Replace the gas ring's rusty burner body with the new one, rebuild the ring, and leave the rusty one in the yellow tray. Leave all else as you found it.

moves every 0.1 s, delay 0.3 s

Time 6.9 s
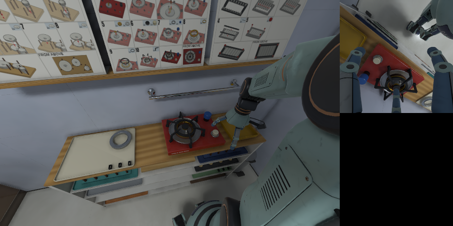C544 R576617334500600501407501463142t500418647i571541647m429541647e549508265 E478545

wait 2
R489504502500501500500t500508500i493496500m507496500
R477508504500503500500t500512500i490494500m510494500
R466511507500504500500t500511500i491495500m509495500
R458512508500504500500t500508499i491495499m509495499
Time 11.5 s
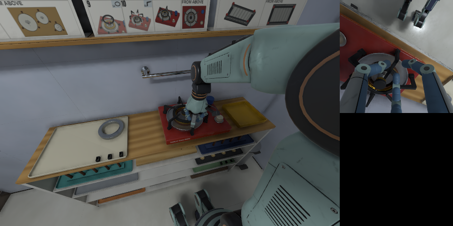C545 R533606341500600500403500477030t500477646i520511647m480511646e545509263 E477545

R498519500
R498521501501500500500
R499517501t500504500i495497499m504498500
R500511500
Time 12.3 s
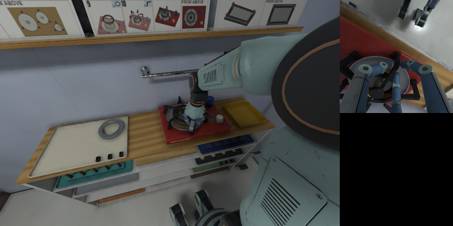C545 R532615342500600501403501477022t500480646i516509646m483510646e545510267 E477545

Rt500504500i496497500m504497500
Rt500502500i496497500m504497500
Rt500499500i495497500m505497500
Ri494496499m500500499
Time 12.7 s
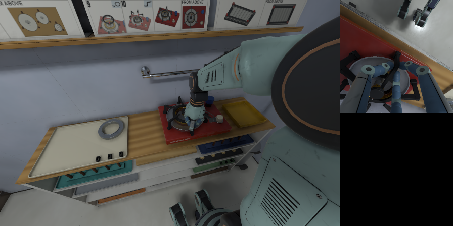C545 R532615342500600501403501477013t500485647i512507647m487508647e545510267 E477545

Ri494496499
Rt500505498i495496496m505497497
Rt500512495i488492491m513492493
Rt500517492i482489486m519488488
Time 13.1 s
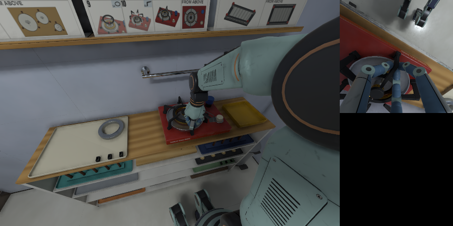C545 R532615342500600501403501477009t500483647i508505648m490506647e545510267 E477545

Rt500517491i482488486m518489488
R500499500
R500493500
R500486499i485489488
R500482499
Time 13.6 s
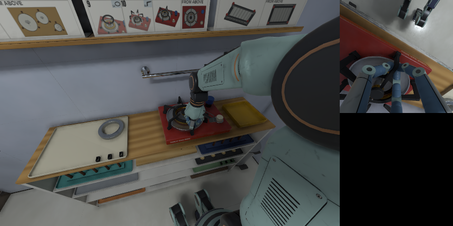C545 R532616342500600501403501477003t500486647i505504646m494504645e545510267 E477545

R500483500500503500500
R502488505497517500500
R504494508495533500500
R504498510494541499500
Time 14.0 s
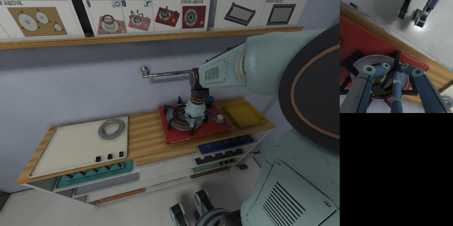C545 R532611341500600501403501477001t500486646i503504645m496504644e545509264 E477545

R504498509494541499500
R504497509494541500500
R504498509494541500500
R504498508493542499500
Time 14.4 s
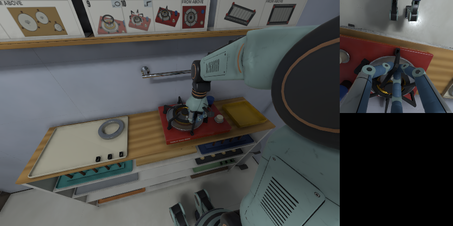C545 R534607344500600495402501518001t500486646i503504645m496504644e545510268 E477545

R505498507493541498500
R505499505493540497500
R505500503493541497500
R505500501492541496500
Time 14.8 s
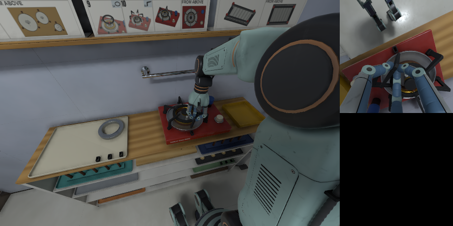C545 R535606347495599487431505572001t500486647i503504645m496504644e545513275 E477545

R506500499492540495500
R505501497491540494500
R505502494490540494500
R506502493489539493500
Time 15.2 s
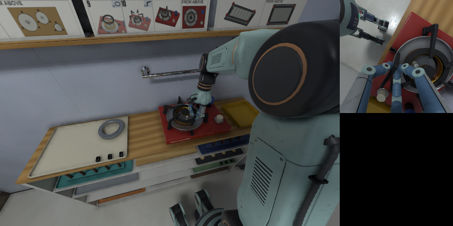C545 R537606349489598481485517597001t500486647i503504645m496504644e546514279 E477545

R506502492489539493500
R506502492489540493500
R506502491489540493500
R506503491488539493500
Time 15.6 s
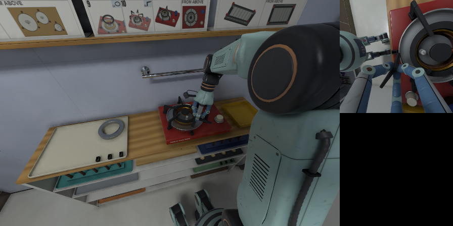C545 R539607346485596475543529585001t500486647i503504645m496504644e547515281 E477545

R506503492489536493500
R504501496493523496500
R501500498
hold
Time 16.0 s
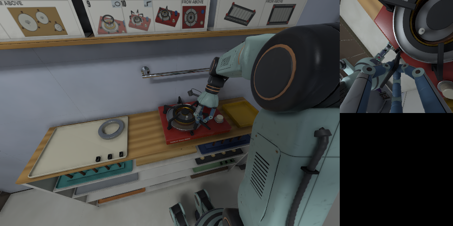C545 R542608342477593470585534540001t500486647i503504645m496504644e548515282 E477545

R500500500
hold
R498501500500500500500
R496502499
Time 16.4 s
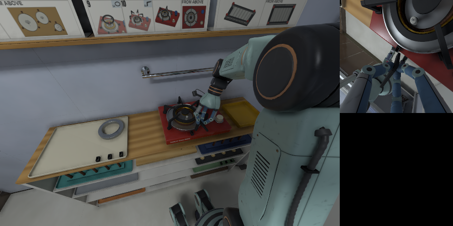C545 R543608341474592470593533520001t500486647i503504645m496504644e549515282 E477545

R495503499499501501500
R496503500
R496503500
R495503500499500501500
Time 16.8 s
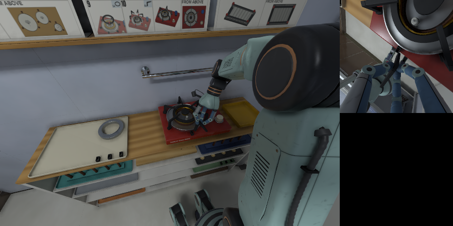C545 R542609341474592469592533519001t500486647i503504645m496504644e549515282 E477545

R495503499
R496504500
R498503500500501501500
R500502500
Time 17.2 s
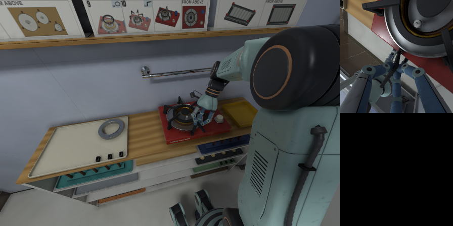C545 R540610341473591468592534518001t500486647i503504645m496504644e548516283 E477545

R500502500
R500503500
hold
R501502499
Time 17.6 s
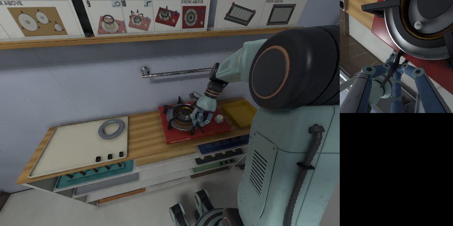C545 R539612341472591468592535518001t500485647i503504645m496504644e548516283 E477545

R500502499
R500502500
R500500500
hold
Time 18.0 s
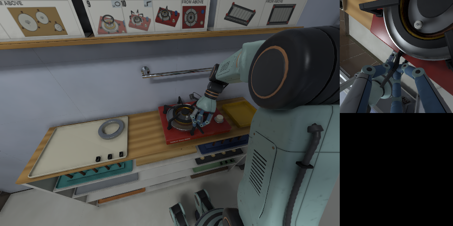C545 R539613341472590468592535518001t500485647i503504645m496504644e548516284 E477545

hold
hold
hold
hold
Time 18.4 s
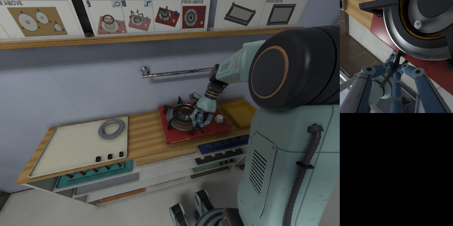C545 R539613341472590468592535518001t500486647i503504645m496504644e548516284 E477545

R501500504501500498500
R502500506503500497500
R501500504505500495500
R498500500506500494500
R496500496508500492500
R494500494510500491500
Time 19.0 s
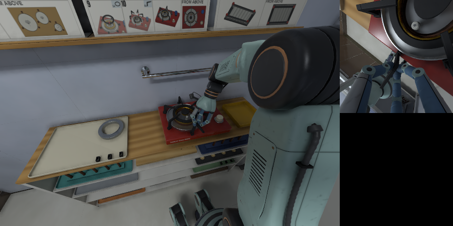C545 R539613342474592470593533518001t500486646i503504645m496504644e548516283 E477545

R493501492509500491500
R494502493506500493500
R497502496
hold
